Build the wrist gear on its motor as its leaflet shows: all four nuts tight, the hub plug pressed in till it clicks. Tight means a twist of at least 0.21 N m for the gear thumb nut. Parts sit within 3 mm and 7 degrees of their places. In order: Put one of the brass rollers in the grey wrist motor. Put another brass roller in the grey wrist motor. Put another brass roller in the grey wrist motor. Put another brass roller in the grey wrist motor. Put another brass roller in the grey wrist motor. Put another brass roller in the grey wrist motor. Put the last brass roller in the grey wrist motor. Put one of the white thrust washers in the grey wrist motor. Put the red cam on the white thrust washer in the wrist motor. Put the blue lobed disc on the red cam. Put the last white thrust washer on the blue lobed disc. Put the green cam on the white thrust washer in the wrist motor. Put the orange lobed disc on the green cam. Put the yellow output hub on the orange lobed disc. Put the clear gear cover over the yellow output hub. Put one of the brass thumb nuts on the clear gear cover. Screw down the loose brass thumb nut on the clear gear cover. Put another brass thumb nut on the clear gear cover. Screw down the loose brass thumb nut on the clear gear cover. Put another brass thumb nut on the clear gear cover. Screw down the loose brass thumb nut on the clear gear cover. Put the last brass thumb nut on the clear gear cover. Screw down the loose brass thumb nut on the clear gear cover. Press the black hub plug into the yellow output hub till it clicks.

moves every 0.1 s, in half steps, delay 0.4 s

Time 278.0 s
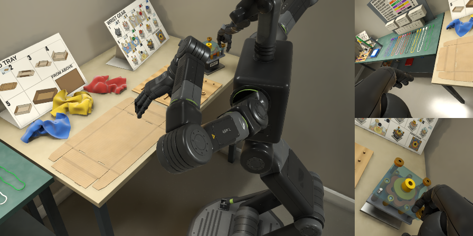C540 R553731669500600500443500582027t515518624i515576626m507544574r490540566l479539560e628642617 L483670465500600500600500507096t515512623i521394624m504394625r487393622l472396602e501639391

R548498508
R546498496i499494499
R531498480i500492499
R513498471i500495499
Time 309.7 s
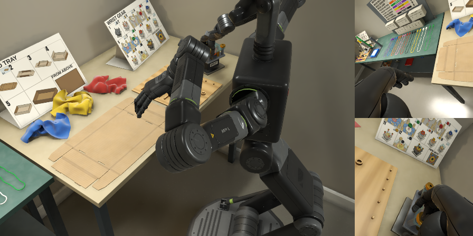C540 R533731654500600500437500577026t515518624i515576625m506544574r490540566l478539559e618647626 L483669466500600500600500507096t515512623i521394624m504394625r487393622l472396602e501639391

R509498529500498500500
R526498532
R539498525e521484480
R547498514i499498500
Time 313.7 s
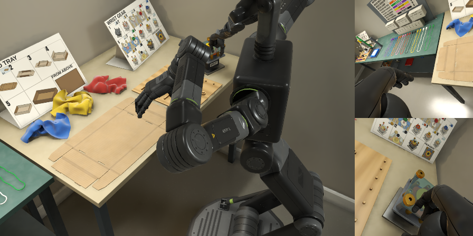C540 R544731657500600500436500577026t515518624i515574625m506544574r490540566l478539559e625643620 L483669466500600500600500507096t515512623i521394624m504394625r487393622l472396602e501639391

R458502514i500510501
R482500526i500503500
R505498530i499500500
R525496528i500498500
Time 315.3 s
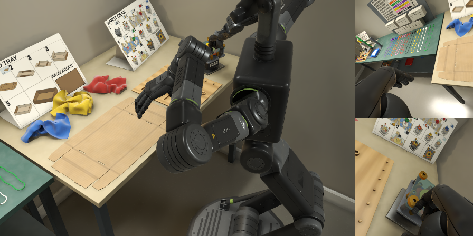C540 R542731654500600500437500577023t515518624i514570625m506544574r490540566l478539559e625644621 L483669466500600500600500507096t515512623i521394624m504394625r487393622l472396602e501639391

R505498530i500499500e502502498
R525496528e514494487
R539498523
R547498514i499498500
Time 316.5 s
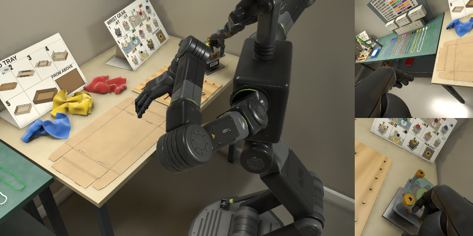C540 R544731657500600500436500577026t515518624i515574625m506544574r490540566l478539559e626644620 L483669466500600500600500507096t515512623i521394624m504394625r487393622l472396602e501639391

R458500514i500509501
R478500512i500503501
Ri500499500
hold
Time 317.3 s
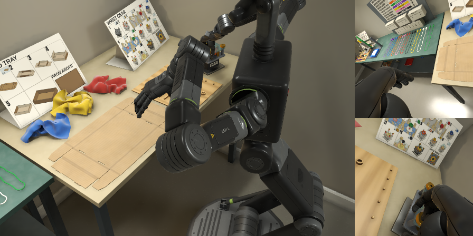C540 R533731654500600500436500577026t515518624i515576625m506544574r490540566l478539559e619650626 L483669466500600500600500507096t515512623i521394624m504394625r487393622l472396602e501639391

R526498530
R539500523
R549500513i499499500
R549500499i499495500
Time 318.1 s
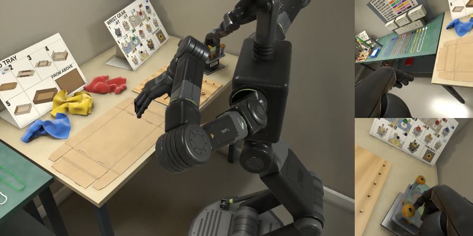C540 R541731660500600500436500577028t515518624i515579625m506544574r490540566l478539559e623646623 L482670466500600500600500507096t515512623i521394624m504394625r487393622l472396602e501639391

R455498476i500501500
R444500482
R447500499i501508501e475532529
R460500515i500509501
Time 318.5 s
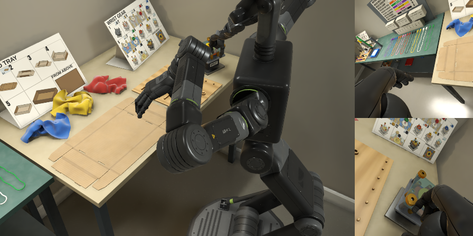C540 R544731655500600500436500577025t515518624i514574625m506544574r490540566l478539559e626644620 L483669465500600500600500507096t515512623i521394624m504394625r487393622l472396602e501639391

R482500526i500502500
R505498530
R525496528i500498500
R539498523
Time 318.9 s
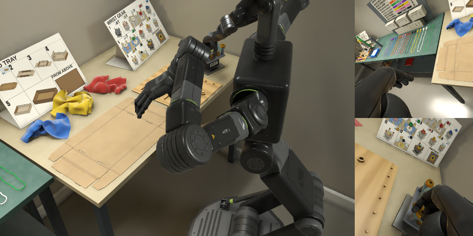C540 R534731653500600500436500577026t515518624i515575626m506544574r490540566l478539559e622649625 L482670465500600500600500507096t515512623i521394624m504394625r487393622l472396602e501639391

R547500514
R547500500i499494499
R533498482i500493499
R515498473i500495499
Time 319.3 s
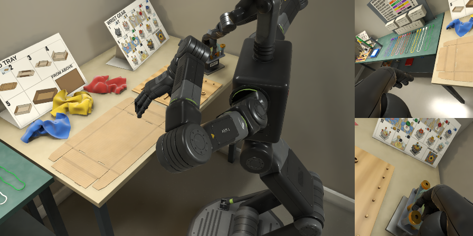C540 R537731659500600500436500576029t515518624i516580626m506544574r490540566l478539559e622648624 L483670466500600500600500507096t515512623i521394624m504394625r487393622l472396602e501639391

R490498469i500499500
R472498468i500501500
R455498476
R446500483i501504501
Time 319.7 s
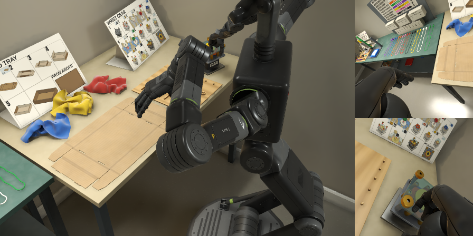C540 R544731658500600500436500577026t515518624i515574625m506544574r490540566l478539559e626645620 L483669466500600500600500507096t515512623i521394624m504394625r487393622l472396602e501639391

R445502498
R456502514i500509501
R468500524i500503500
R477498529500498500500i499500500
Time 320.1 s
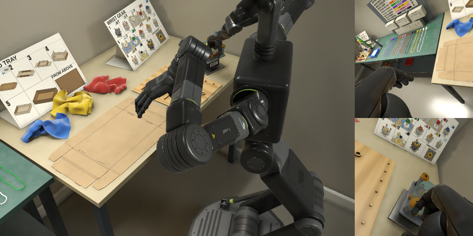C540 R539731653500600500436500577023t515518624i515569624m506544574r490540566l478539559e625647621 L483669466500600500600500507096t515512623i521394624m504394625r487393622l472396602e500639391

R492498524500480500500i500498500
R505500517500460500500
R513498514500448500500i500499500
R513498514500446500500
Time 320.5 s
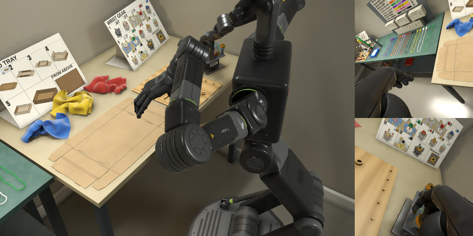C540 R531732657500600500436500577027t515518624i515577625m506544574r490540566l478539559e618652628 L483670466500600500600500507096t515512623i521394624m504394625r487393622l472396602e501639391

R506496513500450500500e501486496
R504498511502452500500e512524500
R501498508500452500500e519546503
R501500504500450500500e513552506
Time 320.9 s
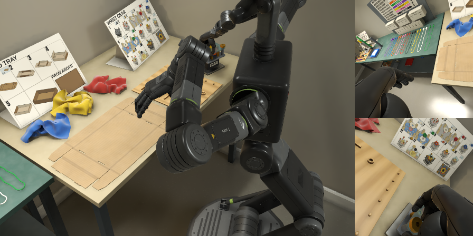C540 R533732660501600499415501552026t515518624i515575625m506544574r490540566l478539559e618646626 L483669466500600500600500507096t515512623i521394624m504394625r487393622l472396602e501639391

R500498502500438500500
R498500498500424500500
R495498497500440500500
R495498497500470500500
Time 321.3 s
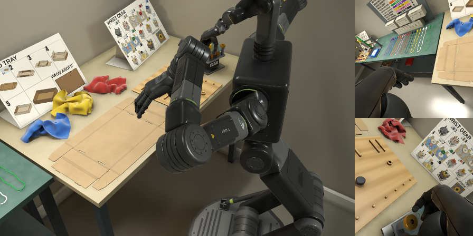C540 R534731662501600500403501526026t515518624i515575625m506544574r490540566l478539559e620650626 L483669466500600500600500507096t515512623i521394624m504394625r487393622l472396602e501639391

hold
hold
hold
hold
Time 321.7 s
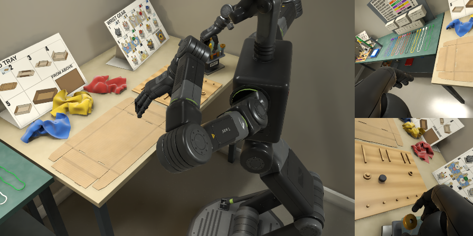C540 R534732662500600500401500484026t515518624i515575625m506544574r490540566l478539559e619660629 L483669466500600500600500507096t515512623i521394624m504394625r487393622l472396602e501639391

Rt500501500i500499500
Rt500506500i500493500
Rt500512500i500488500
Rt500511500i501487500
Rt500511500i500494500
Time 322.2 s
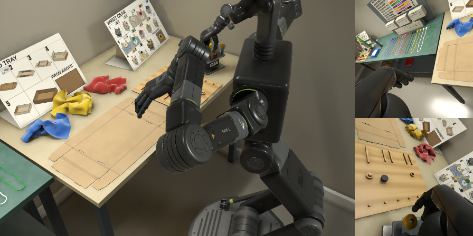C540 R534732662500600500401500483026t515518624i515575625m506544574r490540566l478539559e619661629 L483669466500600500600500507096t515512623i521394624m504394625r487393622l472396602e501639391

Rt500500499
Rt501514495i502484494m500500498r500500498l500500499
R498500498t503528489i506469487m500500497r500500497l501500497
Rt505538483i508461480m500500497
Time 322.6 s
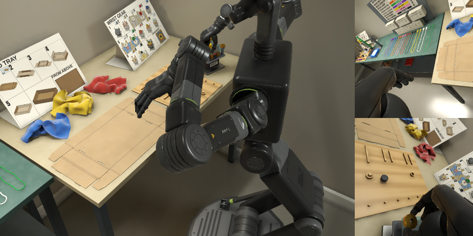C540 R534731662500600500401500483012t515528625i515566626m506544574r490540566l478539559e619661629 L483669466500600500600500507096t515512623i521394624m504394625r487393622l472396602e501639391

Ri508463481m500500497r500500497l501501497
Rt505538482i508463480m500500497r500500497l501501497
R500498498500518500500m500500497
R500498500500548500500t504538482m500500497r500500497l500500498
R500498500500564500500
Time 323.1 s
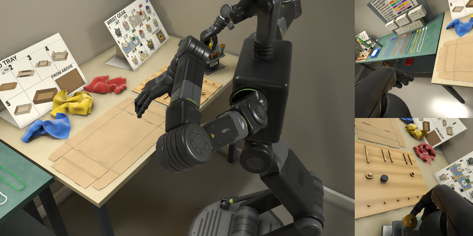C540 R534732662500600500401500483010t515529624i515563625m507544571r490540563l479539557e619661629 L483669466500600500600500507096t515512623i521394624m504394625r487393622l472396602e501639391

R500498500502566500500m500500497r500501497l500500498
R498498502502560500500t509537483m500500497l500501498
R499498504500546500500
R498500500500498500500t514536483i506464481m500501497r499501498
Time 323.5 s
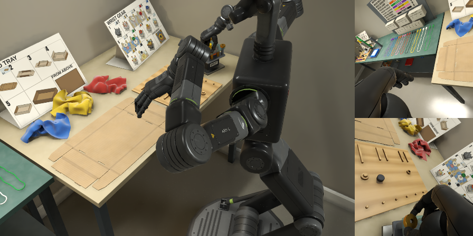C540 R534732662500600500400500497010t514529624i515564625m507544568r490540560l479540554e620658628 L483669466500600500600500507096t515512623i521394624m504394625r487393622l472396602e501639391

hold
Rt516537483r499501499l500501499
hold
hold
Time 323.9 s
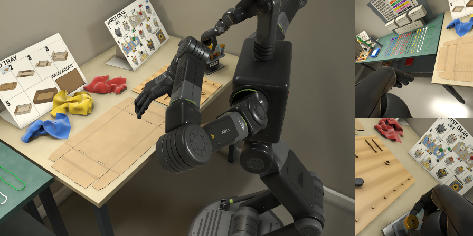C540 R534732661500600499407500537009t507530623i516563625m507544565r491541558l479541552e619648626 L483670465500600500600500507096t515512623i521394624m504394625r487393622l472396602e501639391

R500498500500508500500t515538482i506464481r500501499
R500498500500516500500
R500498500500520498500e495480497
R500498500500520498500
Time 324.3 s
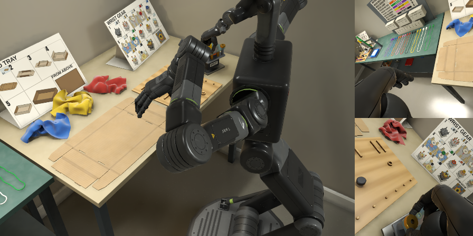C540 R534732662500600500404500529010t510529623i517563625m507545563r490542556l478542551e620650626 L483669466500600500600500507096t515512623i521394624m504394625r487393622l472396602e501639391

R500498500500514500500t516538482r500501500
hold
hold
Rt517538482i506465482
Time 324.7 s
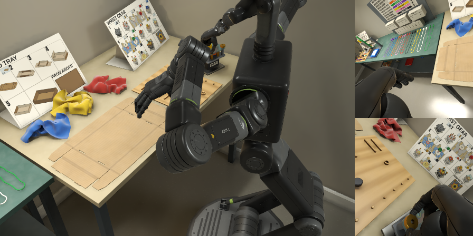C540 R534732662500600500407500537010t510529623i516563625m507545563r490543556l478542551e619647626 L483670466500600500600500507096t515512623i521394624m504394625r487393622l472396602e501639391

hold
R500498500502500498500t510520494i502481493
R500498500500494498500t499500500i499500500
R500498500500490500500t499499500i500501500
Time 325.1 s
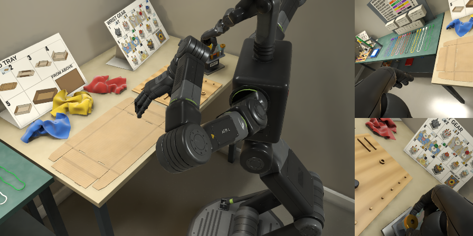C540 R534732662500600500409500541010t510529623i516563625m507545563r490543556l478542551e619646626 L483669466500600500600500507096t515512623i521394624m504394625r487393622l472396602e501639391

R500498502500488500500t500498500i500501500
R500498502500488500500t501498500i501501500
R498500502500488500500t500497500i500501500
R498498500500490500500t502492500i500508500m500499504r500498504l500499503
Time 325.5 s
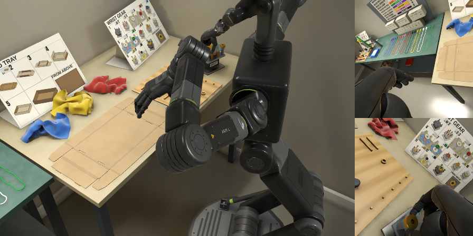C540 R534732662501600500408501539012t509528624i516565625m507545563r490543556l478542551e619646626 L483670466500600500600500507096t515512623i521394624m504394625r487393622l472396602e501639391

R498498498t503491500i499511499m500499506r500499503
Rt504494500i499509499r500498507l501498506
Ri499502500m500500506r500500504l500499503
Rt502500500m500500506r500500504
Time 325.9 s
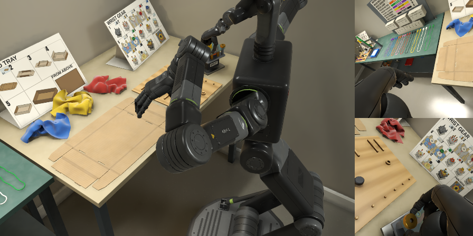C540 R534732662500600500405500530018t510524624i516569626m507545563r490543556l478541551e620650626 L483669466500600500600500507096t515512623i521394624m504394625r487393622l472396602e501639391

R495496497t501500501r500500502l500500502
R485480486502502500500r500500502
R470468471502506500500r500500502
R448480446500512500500t501500500r500500502l501500502
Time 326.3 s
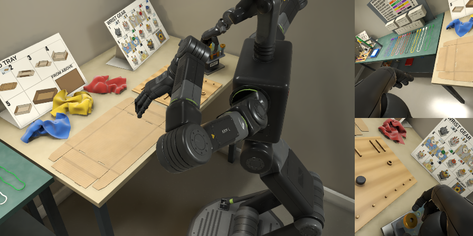C540 R534732662500600500404500529027t514518624i515576625m507544571r490541563l478540556e620650626 L483669466500600500600500507096t515512623i521394624m504394625r487393622l472396602e501639391

R430502427500516498500r500499501e463494521
R418528415500518498500r500499501e454532537
R416542416500520500500e447566544
R421560421500518502500
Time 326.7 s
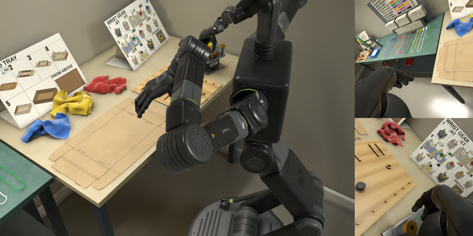C540 R531728659500600500405500532026t514518625i515575626m507544574r490541565l478540558e620648626 L483669466500600500600500507096t515512623i521394624m504394625r487393622l472396602e501639391

R429570432500516502500
R448576448500514502500
R468574469
R485550486500504500500
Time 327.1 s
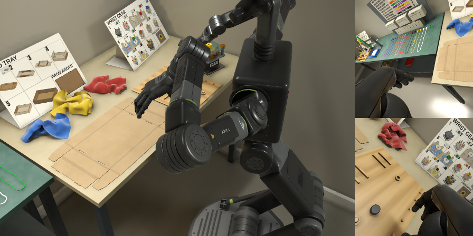C540 R515734642501600500410501544026t515518624i515575626m507544574r490540566l479540559e610652632 L483670466500600500600500507096t515512623i521394624m504394625r487393622l472396602e501639391

R495520495500502500500
hold
hold
hold
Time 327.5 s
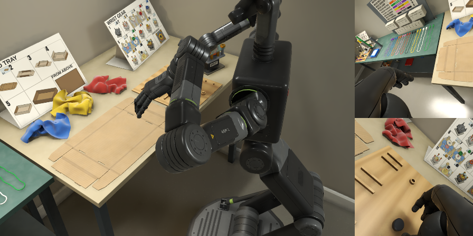C540 R506750632501600499414501550026t515518624i515575626m507544574r490540566l479540559e597669639 L482670466500600500600500507096t515512623i521394624m504394625r487393622l472396602e501640391

hold
hold
R500500500
hold
hold
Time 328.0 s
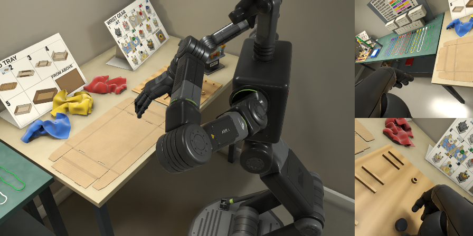C540 R506751632500600500414501551026t515518624i515575626m507544574r490540566l479540559e597670639 L483670466500600500600500507096t515512623i521394624m504394625r487393622l472396602e501640391

hold
R498518498
R498538498
R498546498
R498536500502500502500
R500520498
R500506498
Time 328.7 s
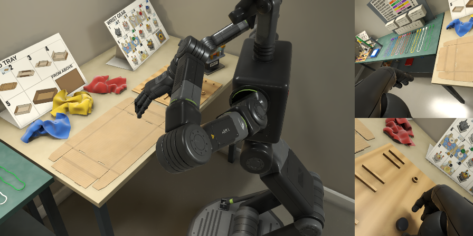C540 R506755632501600500414501551026t515518624i515575626m507544574r490540566l479540559e595671639 L483670466500600500600500507096t515512623i521394624m504394625r487393622l472396602e501640391

hold
hold
Rt500505500i500495500
hold
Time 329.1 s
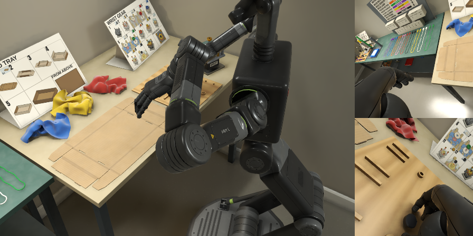C540 R506760632500600500414500551026t515518624i515575626m507544574r490540566l479540559e594674639 L483670466500600500600500507096t515512623i521394624m504394625r487393622l472396602e501640391

Rt500505500i500495500
Rt500505500i500494500
Rt500504500
Rt500504500i500494500
Rt500505500i500494500
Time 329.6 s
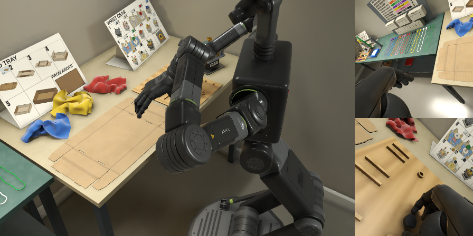C540 R506760632500600500414500551021t515522625i515571626m507544574r490540566l479540559e594674639 L483670466500600500600500507096t515512623i521394624m504394625r487393622l472396602e501640391

Rt499505500i500494500
Rt500504499i501495499
Rt501512496i502487495m500500498r500500498l500500498
Rt502521493i503480492m500500497r500500497
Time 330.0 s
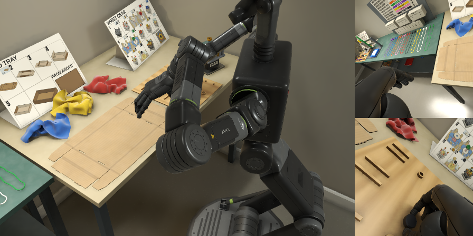C540 R506760632500600501414500551013t515527625i515565626m507544574r490540566l479540559e594674639 L483670466500600500600500507096t515512623i521394624m504394625r487393622l472396602e501640391

Rt503524492i504478491l501500497
Ri504479492m500500497r500500497
Rm500500497r500500497l501501498
Rm500500497l500500498
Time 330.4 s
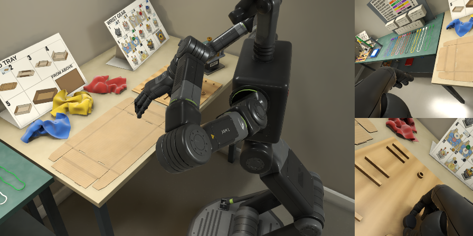C540 R506760632500600501414500551011t515528624i515563625m507544572r490540564l479540558e594674639 L483670466500600500600500507096t515512623i521394624m504394625r487393622l472396602e501640391

Rm500500497r500500497l500500498
hold
R498496500m500500497r500501497l500501498
R500478500
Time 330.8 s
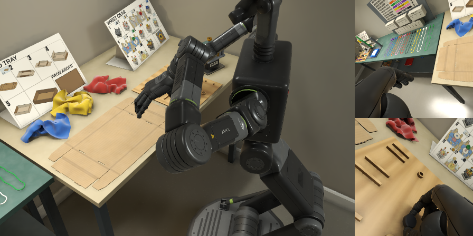C540 R506760632500600501414500551010t515528624i517563625m507544569r490540561l479540555e594674639 L483670466500600500600500507096t515512623i521394624m504394625r487393622l472396602e501640391

R501456504m500500497r500501498l500501498
R506434511
R514418522m500501498r499501498l500501498
R526408542
R535408557
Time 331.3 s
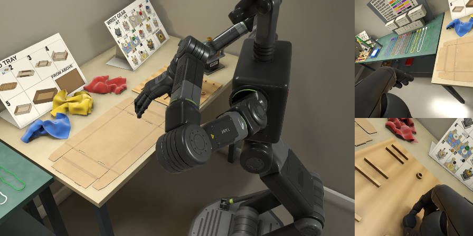C540 R506756633500600501414500551010t515528624i517563625m507544565r490541558l479541552e595671639 L483670466500600500600500507096t515512623i521394624m504394625r487393622l472396602e501640391

R546416573e559436469
R551426582
R554442588
R558452593
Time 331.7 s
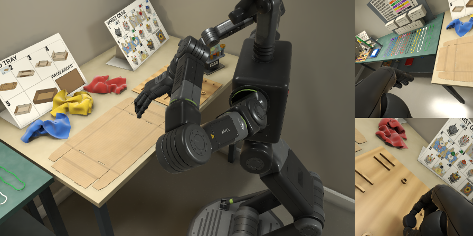C540 R511738641500600501414500551010t515528624i517563625m507545563r490542556l478542551e605659636 L483670466500600500600500507096t515512623i521394624m504394625r487393622l472396602e501640391

R558462595
R558470595t504523492r500501500e521490484
R554484586
R545496571
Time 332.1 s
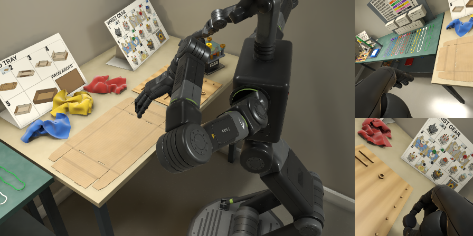C540 R522726658500600501414500551010t515528624i517563625m507545563r490542556l478542551e614648629 L483670466500600500600500507096t515512623i521394624m504394625r487393622l472396602e501639391

R531512549
R518520531
R507516515
hold
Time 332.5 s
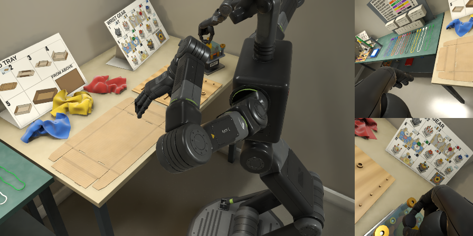C540 R534722676499600500414499551010t517529624i517563625m507545563r490543556l478542551e618648627 L483669466500600500600500507096t515512623i521394624m504394625r487393622l472396602e501639391

hold
hold
hold
hold
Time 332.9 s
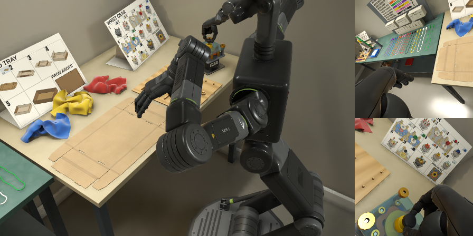C540 R536725681500600500414499551010t517529624i517563625m507545563r490543556l478542551e618650628 L483669466500600500600500507096t515512623i521394624m504394625r487393622l472396602e501639391

R495498497
hold
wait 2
R498500500
R498502500504498501500
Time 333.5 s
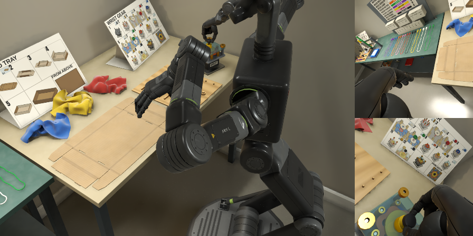C540 R536725681500600501414499551010t517529624i517563625m507545563r490543556l478542551e617650628 L483669466500600500600500507096t515512623i521394624m504394625r487393622l472396602e501639391

R498506500
R498508500
R498508498
R498510498
R498512498
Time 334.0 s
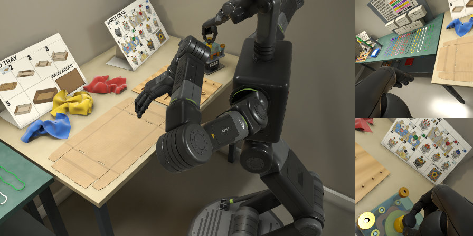C540 R536726681499600502414498550010t517529624i517563625m507545563r490543556l478542551e618650628 L483669466500600500600500507096t515512623i521394624m504394625r487393622l472396602e501639391

R498510498
R498498498
hold
R496498499500500500500
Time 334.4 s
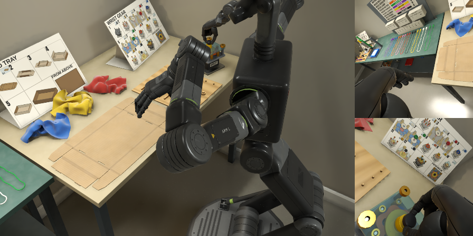C540 R536728681499600503414498550010t517529624i517563625m507545563r490543556l478542551e617650628 L483669466500600500600500507096t515512623i521394624m504394625r487393622l472396602e501639391

hold
hold
hold
hold
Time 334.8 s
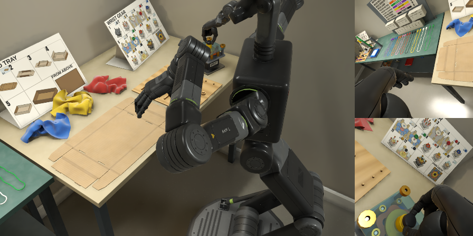C540 R536728681499600502414498550010t517529624i517563625m507545563r490543556l478542551e617650628 L483670466500600500600500507096t515512623i521394624m504394625r487393622l472396602e501639391

hold
R498500498
R498502498
R498504498
R498506498
R498510498
R498512498
R498514498
R498516498
